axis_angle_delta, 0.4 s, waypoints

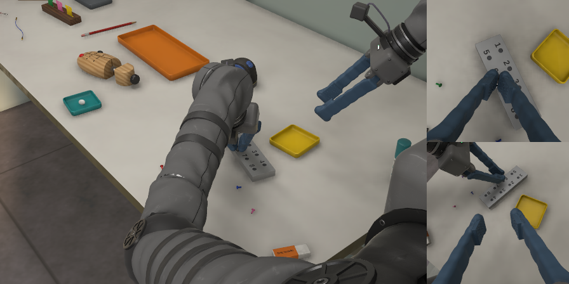R 531 -253 160, 50 45 -74, 67 -74 0, 40. L 663 -148 41, 38 -41 -83, -74 -68 0, 1. Camera -71 410 726, 67 -45 -59, -58 -81 -3

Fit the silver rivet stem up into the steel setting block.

right position: 0.0 0.1 0.0; rotation: -0.55 0.83 0.14 0.4
left position: 0.9 -1.1 -0.4; rotation: -0.39 -0.85 -0.36 0.5; gripper: 0.0
